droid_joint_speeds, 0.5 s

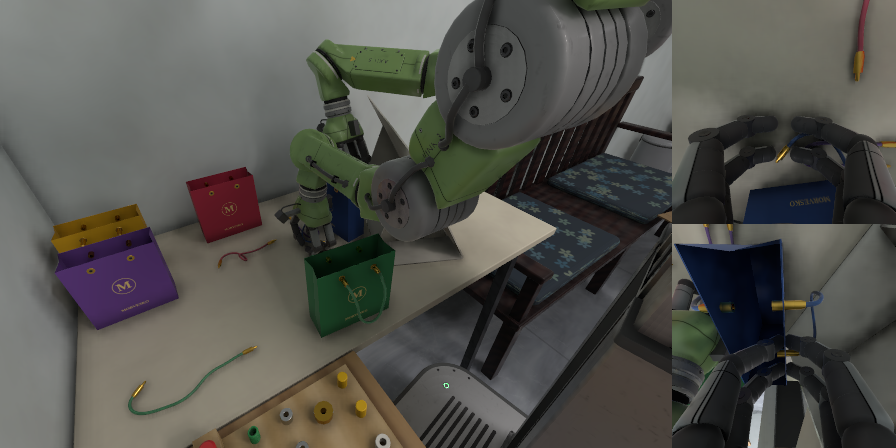R joints -22 10 51 31 136 138 -116, 464 -6 141, -31 1 -95, -4 -100 0, 0, tips 18 -5 146, 18 7 146, -18 7 146, -18 -5 146. L joints -13 -1 19 68 147 98 -23, 475 122 -1, 8 4 -100, 99 -12 8, 12, tips 18 14 130, 18 -14 131, -18 -16 131, -18 15 130. Torso joints 821. Base. Camera -17 477 509, 60 -54 -59, -67 -74 -2

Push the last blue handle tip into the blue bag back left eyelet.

[0.00, 0.00, 0.00, 0.00, 0.00, 0.00, 0.00, 1.00, 0.000, 0.000, 0.000, 0.000, 0.000, 0.000, 0.000, 0.000, 0.000, 0.000, 0.000, 0.000, 0.01, 0.00, 0.00, -0.01, 0.00, 0.03, -0.03, 1.00, 0.000, -0.009, 0.000, 0.000, 0.013, 0.000, 0.000, 0.008, -0.001, 0.000, -0.006, 0.000, 0.000, 0.000, 0.000, 0.000]
